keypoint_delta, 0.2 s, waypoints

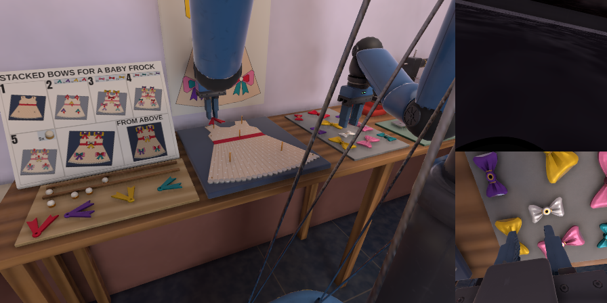R 403 328 759, 0 100 0, 92 0 39, 37. L -59 327 831, 1 100 -1, 93 0 37, 14. Base. Camera 389, 0 50 87, 100 1 0

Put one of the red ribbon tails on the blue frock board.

R500500500 L501505500487500495513500505 B500500500
